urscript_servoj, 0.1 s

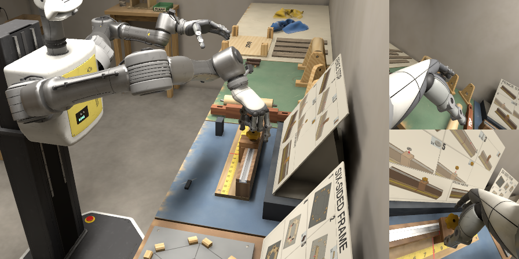R joints 107 29 -95 94 77 -89 124, 691 17 119, 0 1 -100, 80 -60 0, 53, tips 11 3 134, 16 99 135, 7 47 80, -11 43 71. L joints -57 74 53 139 29 -22 127, 461 479 264, 72 -59 -38, -68 -70 -22, 104, tips 9 10 133, 25 -112 135, 6 -113 135, -11 -113 131. Torso joints 579. Base. Camera 808 -1088 750, -24 84 -49, 97 26 -2
servoj([1.8738, 0.5019, -1.6631, 1.6439, 1.3491, -1.5598, 2.1670]) # right
rq_move(124) # right
set_thumb([0.011, 0.003, 0.134]) # right
set_index([0.016, 0.099, 0.135]) # right
set_middle([0.007, 0.047, 0.080]) # right
set_ring([-0.011, 0.043, 0.071]) # right
servoj([-0.9894, 1.2972, 0.9187, 2.4271, 0.5035, -0.3852, 2.2123]) # left
rq_move(0) # left
set_thumb([0.009, 0.010, 0.133]) # left
set_index([0.025, -0.112, 0.135]) # left
set_middle([0.006, -0.113, 0.135]) # left
set_ring([-0.011, -0.113, 0.131]) # left
set_torso([0.579])
set_base([0.000, 0.000, 0.0000])

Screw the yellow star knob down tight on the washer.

servoj([1.8784, 0.5076, -1.6590, 1.6490, 1.3534, -1.5641, 2.1651]) # right
rq_move(123) # right
set_thumb([0.010, 0.004, 0.134]) # right
set_middle([0.007, 0.048, 0.080]) # right
set_base([0.000, 0.000, 0.0001])
